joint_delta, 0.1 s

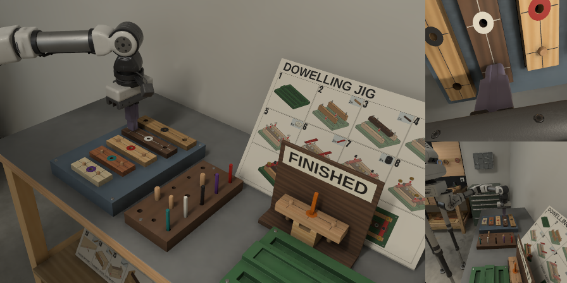R joints -50 97 82 109 81 96 36, 704 -44 41, 1 0 -100, -99 12 -1, 0. Torso joints 581. Base. Camera 44 -669 571, 73 43 -54, 53 -84 5

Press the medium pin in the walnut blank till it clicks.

R502496509497499499502501 T498 B500500500
